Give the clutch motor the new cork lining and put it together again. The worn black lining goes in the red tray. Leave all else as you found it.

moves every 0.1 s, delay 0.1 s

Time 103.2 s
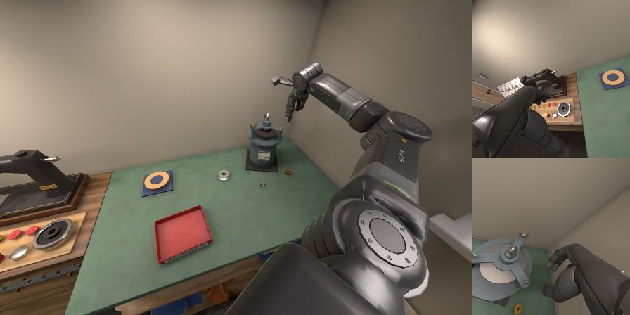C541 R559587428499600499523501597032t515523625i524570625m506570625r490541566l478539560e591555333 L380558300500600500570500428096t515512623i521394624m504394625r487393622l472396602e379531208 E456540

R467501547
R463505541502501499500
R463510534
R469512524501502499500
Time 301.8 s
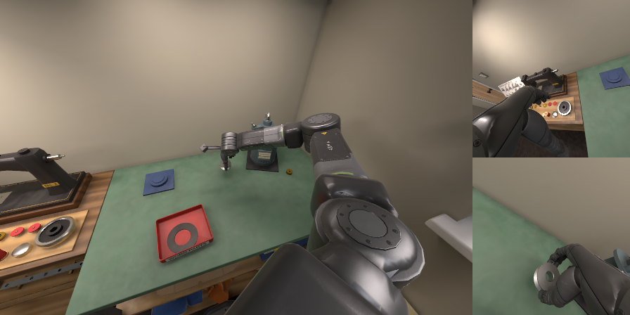C541 R487635403499600500488500599051t515511625i523576626m506576625r490541558l478541552e562561350 L380558300500600500570500428096t515512623i521394624m504394625r487393622l472396602e380531208 E456540

R513444506500507499500
R515445508500507500500
R518445509500507500500i500492499r500502499l500501499e511484496
R521447511500507500500e511484496
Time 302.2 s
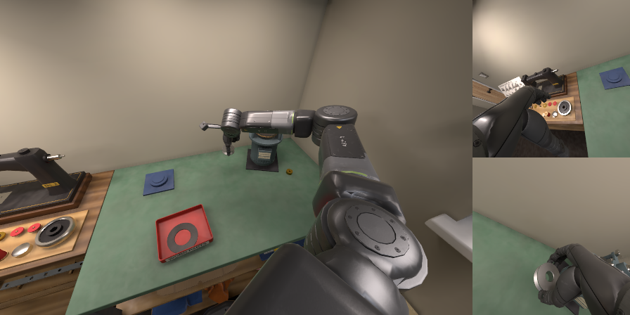C541 R492616405500600500496500600051t515511625i523576626m506576625r490541556l478541551e565556349 L380558300500600500570500428096t515512623i521394624m504394625r487393622l472396602e380531208 E456540

R525449513500507500500
R528453515500506500500
R531456518500506500500
R534459519500507500500
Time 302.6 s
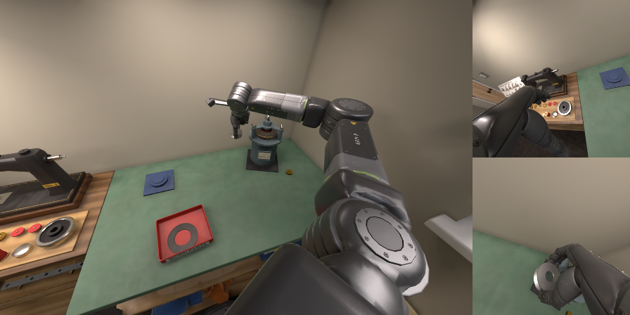C541 R501597411499600500505500600051t515511625i524576626m506576625r490543556l478542550e570552347 L380559300500600500570500428096t515512623i521394624m504394625r487393622l472396602e380531208 E456540

R538463521500507500500
R540467522500507499500
R543473524500507499500
R544478525501506500500
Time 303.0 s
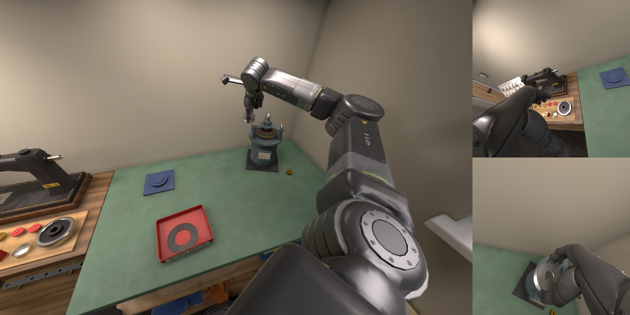C541 R516583420500600500515501599051t515511625i524576626m506576625r490543556l478542550e572549345 L380558300500600500570500428096t515512623i521394624m504394625r487393622l472396602e380531208 E456540

R545487525501506500500
R542494523501506500500
R532503517500505499500
R520509510500504499500
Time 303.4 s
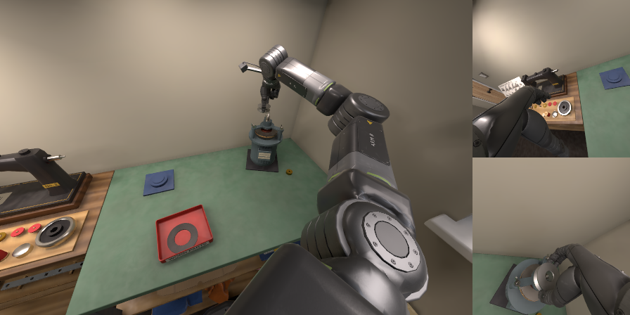C541 R533577430499600500523500597051t515511625i524576626m506576625r490543556l478542550e574549344 L380558300500600500570500428096t515512623i521394624m504394625r487393622l472396602e379531207 E456540

R509507504
R503502500
R500499498501500500500
hold
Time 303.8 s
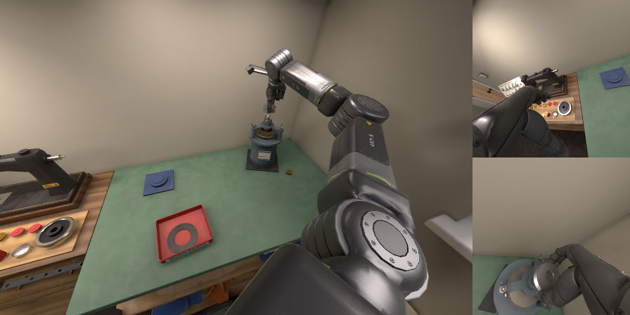C541 R538580433500600500526500596051t515511625i524576626m506576625r490543556l478542550e574549344 L380558300500600500570500428096t515512623i521394624m504394625r487393622l472396602e379531207 E456540

hold
R500498499
R501500501t502519498i498491499
R500501501
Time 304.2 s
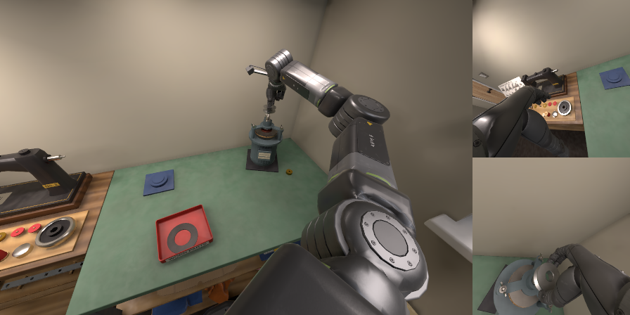C541 R538581433500600500526500596051t515511625i524576626m506576625r490543556l478542550e574549344 L380558300500600500570500428096t515512623i521394624m504394625r487393622l472396602e379531207 E456540

R500503500
R500503498
R501504498
R500504498
